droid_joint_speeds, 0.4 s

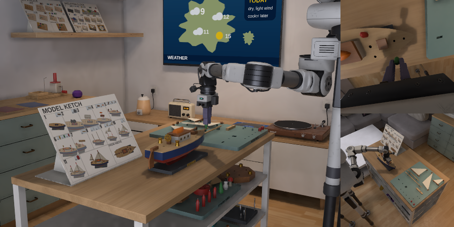R joints -78 98 88 118 83 88 -41, 646 137 155, 1 0 -100, 2 -100 0, 14. Torso joints 636. Base. Camera -153 1639 521, 54 -82 -19, -84 -55 0

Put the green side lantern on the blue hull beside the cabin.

[-0.17, -0.04, 0.05, -0.27, 0.05, 0.00, 0.44, 1.00, 0.000, 0.000, 0.000, 0.000]
